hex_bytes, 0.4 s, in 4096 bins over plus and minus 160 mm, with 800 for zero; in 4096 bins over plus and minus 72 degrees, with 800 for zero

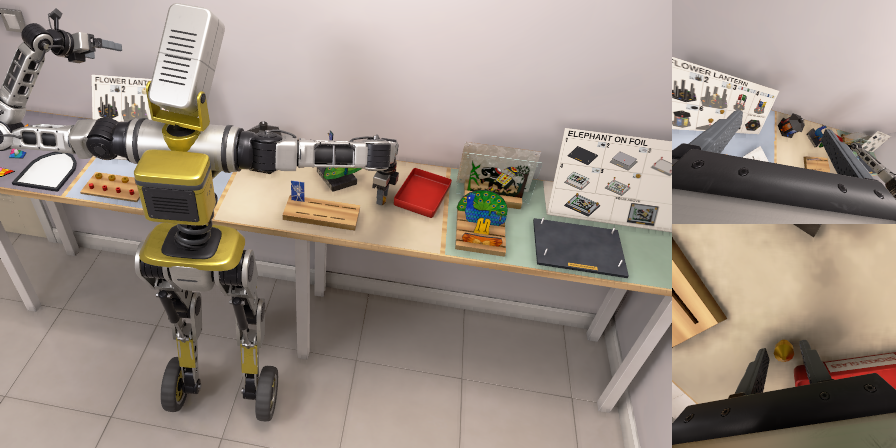R 205 1345 1566, 0 100 0, 39 0 92, 44. L -657 847 1613, 51 51 69, 85 -40 -34, 110. Base. Camera 1376, 2 69 73, 100 -3 0

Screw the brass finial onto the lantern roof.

7FD7FC8598048008029A5800800800800800800000800800800
